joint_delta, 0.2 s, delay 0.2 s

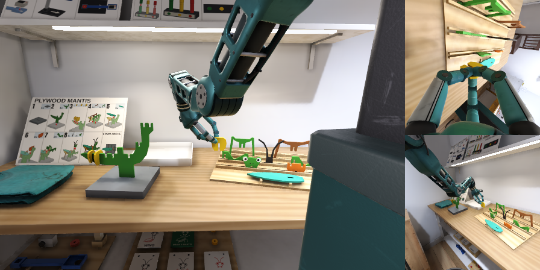R joints -15 36 70 -16 -94 139, 553 5 884, -19 -68 -71, -63 -47 61, 1, tips 0 -7 151, 6 3 152, -12 7 153. Torso joints 675. Base. Camera -142 180 1073, 95 -18 -24, -19 -98 0

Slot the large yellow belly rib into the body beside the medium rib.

R417523566530422386506t500513492i481488486m524486484 B500500500
